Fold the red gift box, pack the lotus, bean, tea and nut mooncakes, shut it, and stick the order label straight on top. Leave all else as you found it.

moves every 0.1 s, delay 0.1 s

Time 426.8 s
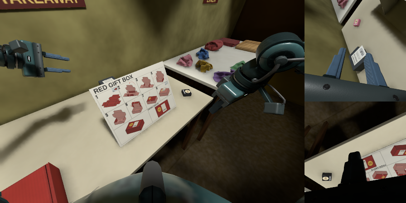C542 R552574316482597517414493450000e625514263 L414552361557547567500582442036e369533254 E500542

B510492479
hold
hold
hold
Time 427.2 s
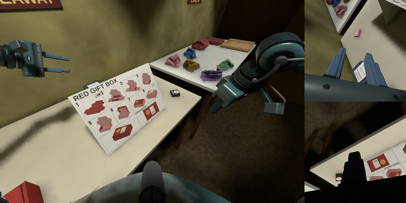C542 R552574316482597517414493450000e623514264 L414552361557547567500582442036e367533251 E500542

hold
hold
L495513516502495498500
L490525530504490495500
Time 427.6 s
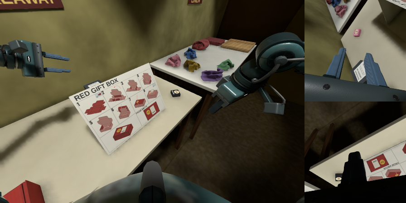C542 R552574316483597517414493450000e623514265 L414552362557547568501582443036e368533252 E500542

L489534535504489494500
L489534533504489494500
L490536529504489495500
L490538526504489495500
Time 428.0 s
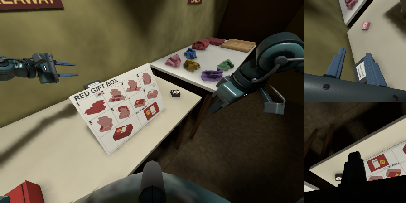C542 R552574316483597517414493450000e623514265 L409565376549538578517584449036e370536260 E500542

L491540523504490495500
L492541520503491496500
L492544516503491496500
L494546513503492496500
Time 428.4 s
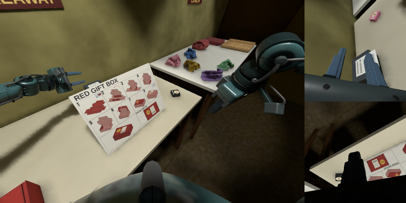C542 R552574316483597517414493450000e623514265 L406582386540530586529585456036e373549267 E500542

L494549509502492496500
L494546507502493497500
L496530503501495498500
L498512501
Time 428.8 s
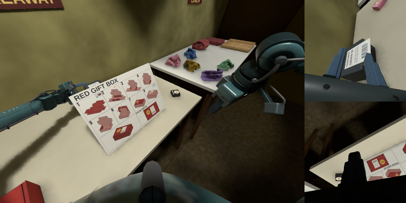C542 R552574316483597517414493450000e623514264 L404601390532525591538585463036e378567268 E500542

hold
hold
L506510502505501505500
L510519504509502509500
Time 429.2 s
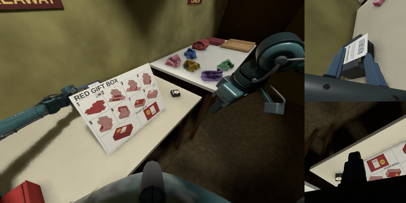C542 R552574316483597517414493450000e623514265 L403602390531524592538585464036e379570268 E500542

L509524506508501510500
L506517509507500508500
L505511513505500505500
L503507516
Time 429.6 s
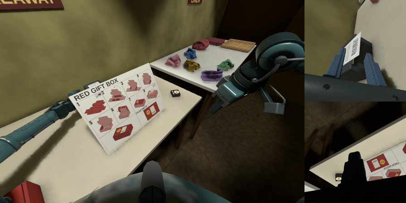C542 R552574316483597517414493450000e623514265 L407610393530517594526593475036e388582270 E500542

L500503519501500501500
L500501519
L500500513
hold
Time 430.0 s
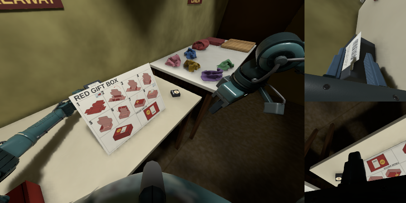C542 R552574316483597517414493450000e623514264 L407611401530516594525594476036e394583277 E500542

hold
L500500499500500500464
hold
L500500500
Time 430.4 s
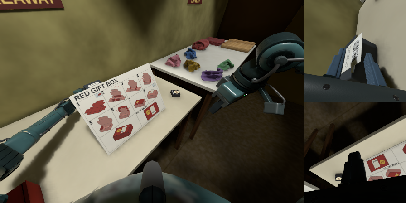C542 R552574316483597517414493450000e623514265 L407611401530516594525594476030e394583277 E500542

hold
hold
hold
hold
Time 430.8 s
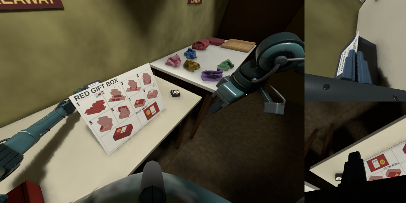C542 R552574316483597517414493450000e623514265 L407610402530515594525594477000e393583277 E500542

hold
L502493499
L503482498
L505470496498501498500
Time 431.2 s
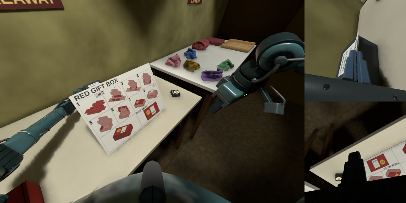C542 R552574316483597517414493450000e624514264 L407608401530516594525594477000e391580276 E500542

L505465495497500497500
L506459495495500495500
L507456492493501493500
L505455486492504495500
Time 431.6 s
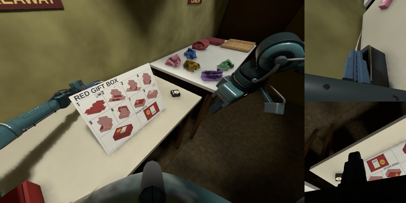C542 R552574316483597517414493450000e623514264 L410593399531520593530591471000e381563275 E500542

L505460479493506498500
L503463472493508501500
L504465467494511504500
L503465464495512506500
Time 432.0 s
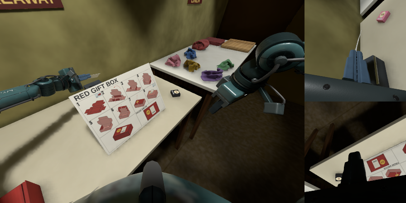C542 R552574316483597517414493450000e623514265 L412577389540529587528587459000e373540269 E500542

L503466463495512506500e490469473
L503466463494512506500e491481473
L504467463494512506500e491494472
L504466463494512506500e492501475
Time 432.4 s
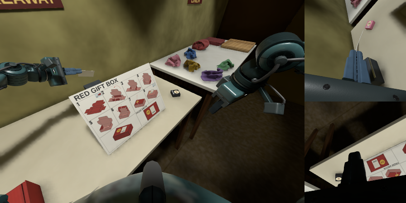C542 R552574316483597517414493450000e623514265 L413562373551539577514585449000e369531256 E500542

L503468464495512506500e494502479
L501478477497508505500
hold
L501499500499501501500
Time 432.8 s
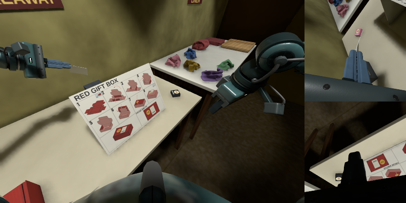C542 R552574316483597517414493450000e623514265 L414552361557547568501582443000e367532251 E500542

hold
hold
hold
hold
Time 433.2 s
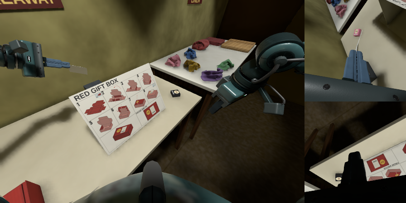C542 R552574316483597517414493450000e623514265 L414552361557547567500582442000e368531251 E500542

B499501502
B496503509
L499500499 B491506520
B486509533
B481511543
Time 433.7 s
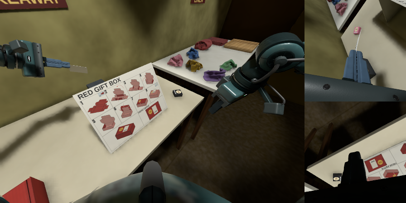C542 R552574316482597517414493450000e622514265 L414552361557547567500582442000e366531248 E500542

B477514553
B473516561
B470518568
B467519574
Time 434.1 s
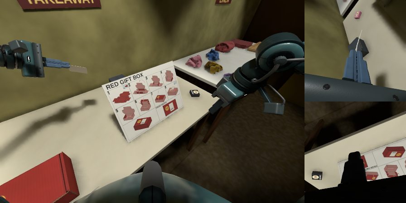C542 R552574316483597517414493450000e621514266 L414552361557547567500582442000e366532245 E500542

B466519577
B465520579
B465520580
L500500500 B465520579
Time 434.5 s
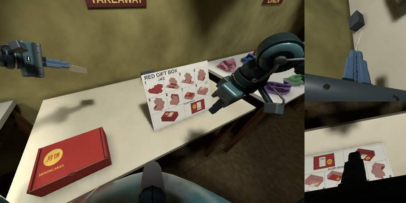C542 R552574316483597517414493450000e621514266 L414552361557547567500582442000e365532245 E500542

B466519577
B469518571
B472517564
B475515558
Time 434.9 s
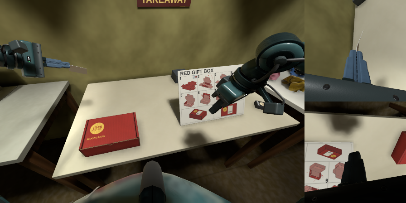C542 R552574316483597517413493450000e621514266 L414552361557547567500582442000e366532246 E500542

B479512548
B484510538
B488508527
B494505516
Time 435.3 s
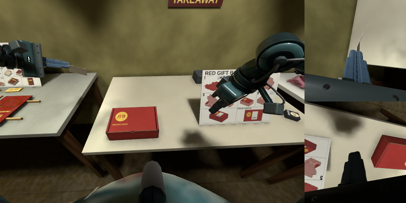C542 R552574316483597517413493450000e623514265 L414552361557547567500582442000e367532249 E500542

hold
hold
hold
hold
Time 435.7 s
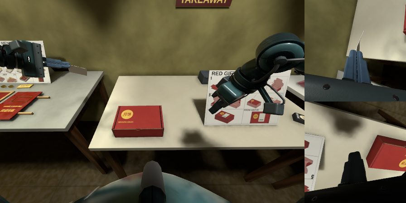C542 R552574316483597517414493450000e623514264 L414552361557547567500582442000e367531251 E500542

hold
hold
hold
R489509512499502501500 L518511495500503498500
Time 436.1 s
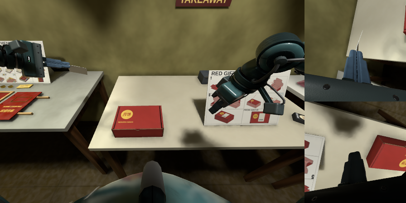C542 R552574316483597517414493450000e623514265 L414552361557547567500582442000e368531251 E500542

R478517525497503502500 L537522490501506496500
R472522532496504502500 L546529489501508495500
R473521532497504502500 L545527489501508495500
R473521530497504502500 L545526487501507495500
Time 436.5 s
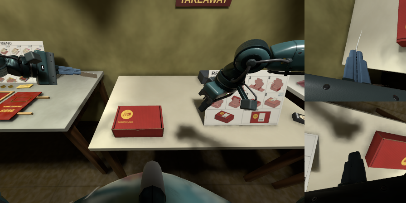C542 R543581326481597514411489455000e613512279 L429561357565543562500582443000e368534253 E500542

R473521531497505503500 L546527487501507495500
R473521531497505503500 L545528488501508495500
R474521531498504503500e469508529 L544527488501508495500
R473521531497504502500 L545527487501508495500
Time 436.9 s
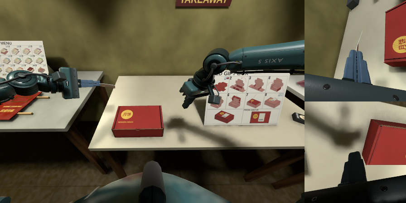C542 R532590339479597510409484461000e600515293 L448572352575537555500583444000e369537259 E500542

R474521531497504502500 L544527487501507495500
R473521531497504503500 L544528487501508495500
R473521531497505503500 L545527487501508495500
R474521531498505502500 L544527487501507495500
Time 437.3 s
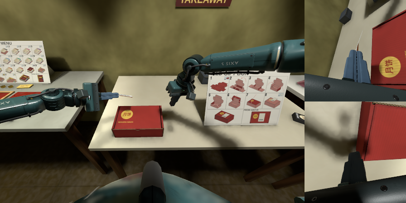C542 R520600352476597506408479468000e586523304 L467583346583530547500584446000e373547268 E500542

R476520528498504502500 L541525487501507496500
R485512517 L525516492501505497500
R495504507500501501500 L509506497
R500499501
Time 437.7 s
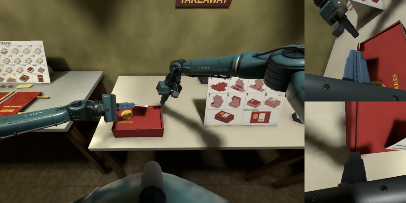C542 R512606361474597505407476473000e577529308 L480591342588525540501585447000e378557273 E500542

hold
hold
hold
R492501498 L500508498
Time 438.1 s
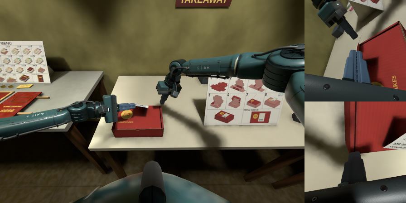C542 R512606361474596505407476473000e577529308 L480591342588525540500585447000e377557273 E500542

R482502495 L500516496
R471503492 L500520494
R465503490 L500519492
R462504489 L500518490
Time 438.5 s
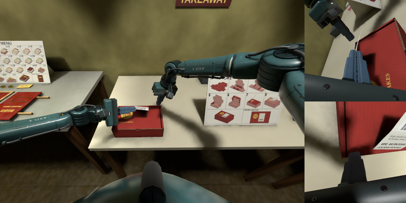C542 R503607359474596505407476473000e570529310 L480598340588525540501585447000e378562271 E500542

R463505489 L500518490
R468507490 L500518491
R474509491 L500517492
R481511493 L500510494
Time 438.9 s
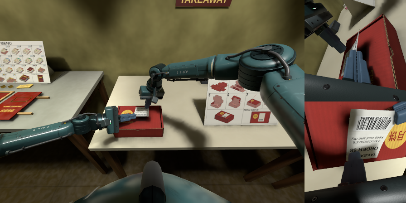C542 R489610354474596505407476473000e560531311 L480604337588524541501585448000e378567268 E500542

R488512496
R494513499 L499507499
R498512500
hold
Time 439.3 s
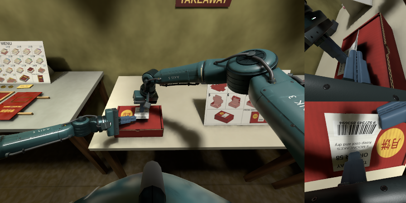C542 R484614353474596505407476473000e557534312 L480606336588526540499585447000e378567268 E500542

R500505500 L500500501501499498500
hold
hold
hold
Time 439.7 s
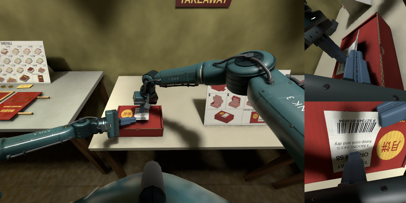C542 R484615353474596505407476473000e557534312 L480607335588525541500585447000e378569267 E500542

hold
L500500502
hold
hold
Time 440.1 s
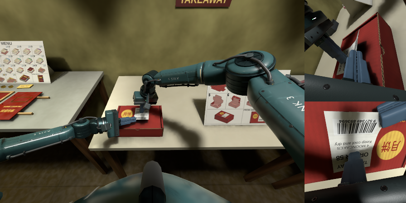C542 R484615353474596505407476473000e557534312 L480607335588525541501585447000e378568267 E500542

hold
L500500502500500500510
L500500502500500500512
L500499501
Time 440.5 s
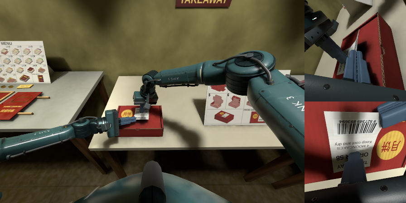C542 R484615353474596505407476473000e557534312 L480607336588525541501585447009e378568267 E500542

L500499498
L499499495
L497499492
L493498491
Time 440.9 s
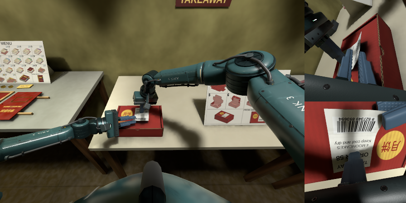C542 R484615353474596505407476473000e557534312 L480606334588525541501585447012e377568266 E500542

L489497491499500500504
L484494488
L480491485500500500518
L477488478
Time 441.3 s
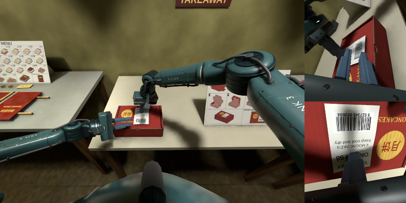C542 R484615353474596505407476473000e557534312 L474603328588525541501585447025e373564259 E500542

L477486475
L485491483
hold
L500500501
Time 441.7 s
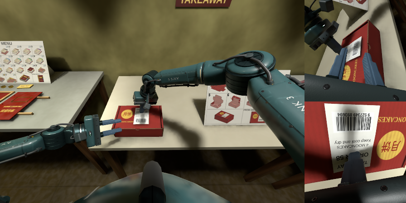C542 R484615353474596505407476473000e557534312 L467599321588525541500585447031e369558250 E500542

hold
L496500501
L477498502
R500503499 L456496504500500500503
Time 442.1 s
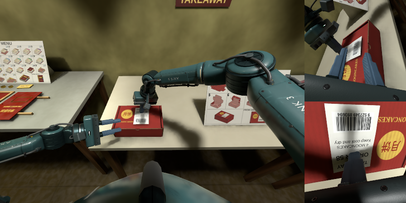C542 R484615353474596505407476473000e557534312 L464599322588525541500585447031e368557249 E500542

R500497495 L445495506
R500490489e503486499 L445493508500500500512
R500487480 L447490510
R500487475 L447489511500500500513
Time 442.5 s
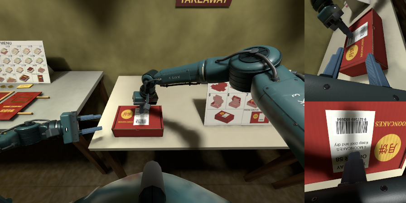C542 R484611348474596505407476473000e559529311 L441596325588525541500585447044e366548241 E500542

R500493474 L447488513
R500498477 L451488513500500500507
R500505483 L461490511
R500511490 L475494507
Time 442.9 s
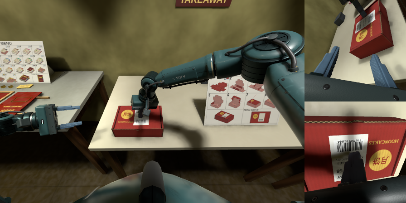C542 R484610339474596505407476473000e561524310 L420591330588525541500585447060e366545240 E500542

R500516495 L488498504
R500516498 L496499502
R500510499
hold
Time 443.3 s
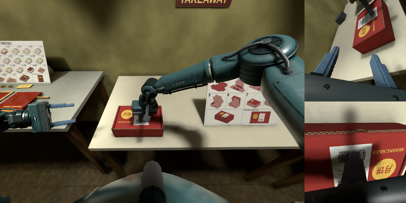C542 R484615337474596505407476473000e560526310 L417591331588525541500585447060e365546240 E500542

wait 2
R500504500
R501498500
R504487500
R509477500500500500510
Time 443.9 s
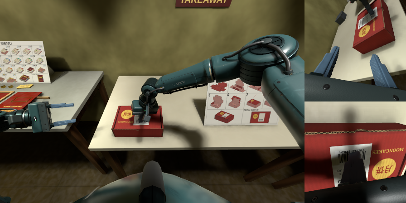C542 R485613337474597505407476473000e562525310 L417591331588525541500585447060e366545240 E500542

R515473500500500500508
R522475500500500500516 L500500500
R529478500
R535479500500500500526
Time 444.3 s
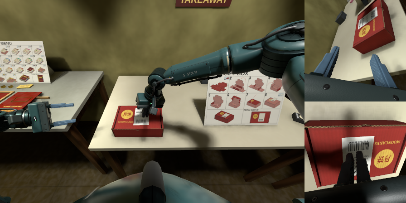C542 R494603337474596505407476473016e571518307 L417591331588525541500585447060e366545240 E500542

R539480500
R542481501499500500522e536489484
R542482501
R542482500500500499519
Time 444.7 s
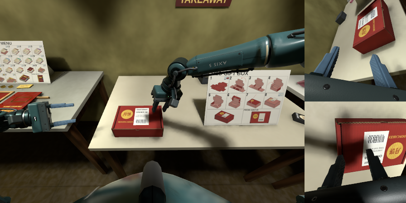C542 R511594338474596505407476473047e587514300 L417591331588525541500585447060e366545240 E500542

R543482500
R534486500
R516494500
hold
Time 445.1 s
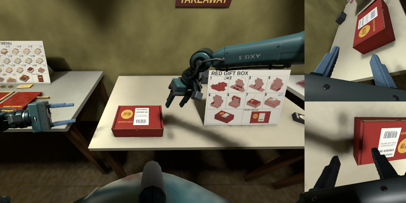C542 R524588338474596505407476473060e598513294 L417590331588525541500585447060e365545240 E500542

hold
hold
hold
R500500500
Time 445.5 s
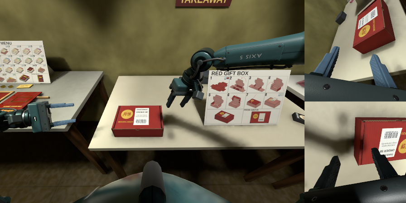C542 R524589338474597505407477473060e598513294 L417591331588525541500585447060e365545240 E500542

hold
hold
hold
hold
